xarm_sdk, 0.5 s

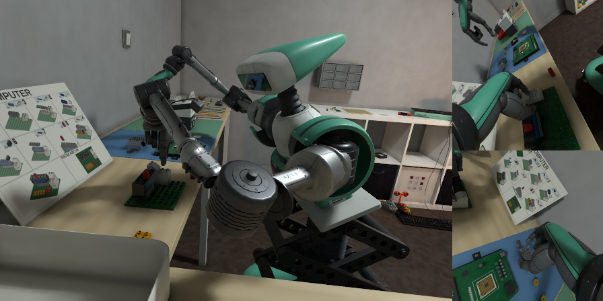R 561 -306 188, -1 0 -100, 91 42 -1, 25, tips 15 19 124, 15 74 125, 6 44 74, -10 40 66, -21 39 60. L 515 19 100, 0 -2 -100, 4 100 -2, 13, tips 15 -27 125, 15 -67 125, 6 -43 73, -10 -40 66, -22 -40 59. Base. Camera 464 778 379, -15 -94 -31, -99 14 6
right.set_servo_cartesian([560.8, -306.0, 187.7, -179.6, -0.3, 114.9])
right.set_gripper_position(217)
right.move_thumb(15.0, 19.3, 124.0)
right.move_index(15.3, 74.0, 125.2)
right.move_middle(6.5, 43.6, 74.0)
right.move_ring(-9.9, 39.9, 66.1)
right.move_little(-21.5, 38.6, 60.0)
left.set_servo_cartesian([514.9, 19.1, 99.8, -178.9, 0.1, 177.7])
left.set_gripper_position(117)
left.move_thumb(14.7, -26.8, 124.6)
left.move_index(15.0, -66.8, 125.4)
left.move_middle(6.5, -43.2, 73.0)
left.move_ring(-9.8, -40.3, 66.0)
left.move_little(-21.6, -39.6, 59.0)
base.move(0.0, 0.0, 0.0)

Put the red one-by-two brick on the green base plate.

right.set_servo_cartesian([560.9, -306.0, 187.8, -179.6, -0.4, 114.8])
right.set_gripper_position(213)
right.move_thumb(15.2, 19.4, 124.0)
right.move_index(15.4, 74.5, 125.1)
right.move_middle(6.5, 43.5, 73.3)
right.move_ring(-9.9, 40.1, 65.7)
right.move_little(-21.2, 38.6, 60.1)
left.set_servo_cartesian([437.4, -55.7, 83.4, -179.6, 0.3, 172.0])
left.set_gripper_position(116)
left.move_thumb(14.6, -27.0, 124.6)
left.move_index(15.1, -66.7, 125.9)
left.move_middle(6.4, -43.4, 74.4)
left.move_ring(-9.8, -40.3, 66.4)
left.move_little(-21.3, -39.6, 58.3)
base.move(0.1, 0.0, 0.0)
